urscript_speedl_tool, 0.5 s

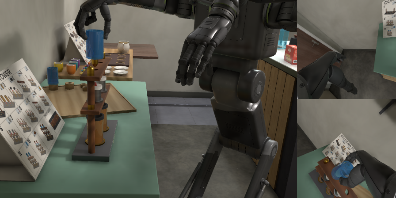R -163 139 1027, 0 100 0, -92 0 -38, 49, tips 15 13 124, 24 77 125, 6 77 125, -10 43 56, -22 42 51. L 121 184 753, 0 100 0, 69 0 72, 96, tips 15 12 123, 21 -106 124, 4 -106 125, -13 -107 122, -28 -104 102. Base. Camera 528, 1 31 95, 100 -4 0

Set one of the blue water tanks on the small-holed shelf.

speedl(in_tool([-0.001, 0.001, 0.049, -0.01, -0.01, -0.02]), a=5) # right
rq_move(164) # right
set_thumb([0.000, 0.000, 0.000]) # right
set_index([0.000, 0.000, 0.000]) # right
set_middle([0.000, 0.000, 0.000]) # right
set_ring([0.000, 0.000, 0.000]) # right
set_little([0.000, 0.000, 0.000]) # right
speedl(in_tool([0.000, 0.000, 0.000, 0.00, 0.00, 0.00]), a=5) # left
rq_move(0) # left
set_thumb([0.000, 0.000, 0.000]) # left
set_index([0.000, 0.000, 0.000]) # left
set_middle([0.000, 0.000, 0.000]) # left
set_ring([0.000, 0.000, 0.000]) # left
set_little([0.000, 0.000, 0.000]) # left
set_base([0.000, 0.000, 0.000])
